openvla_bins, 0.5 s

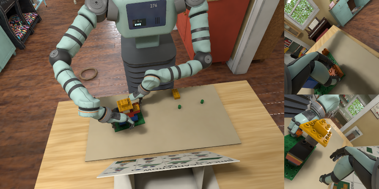R -86 143 819, 8 66 74, 99 -12 0, 56, tips 13 5 104, 18 73 105, 3 74 105. L -36 56 997, 7 66 75, 96 -25 13, 26, tips 13 -18 104, 18 -56 105, 3 -56 105. Base. Camera 1594, -8 -66 -75

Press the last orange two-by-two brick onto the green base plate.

128 128 128 128 128 128 177 128 128 128 128 128 128 128 128 128 129 133 135 128 128 128 35 129 127 127 128 130 128 128 128 128 128 128 128
